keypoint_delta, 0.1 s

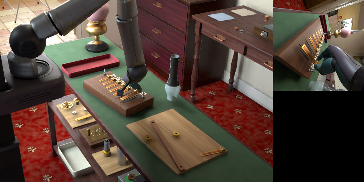R 20 860 1470, 43 81 39, -66 -1 75, 3, tips 15 34 123, 16 60 125, 6 45 62, -10 43 56, -22 42 51. Base. Camera 940, 1 51 86, 100 -2 0

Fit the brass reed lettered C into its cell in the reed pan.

R507510501486505502492504495t502515495i503485495m500499500r500499500l500500500 B500500500
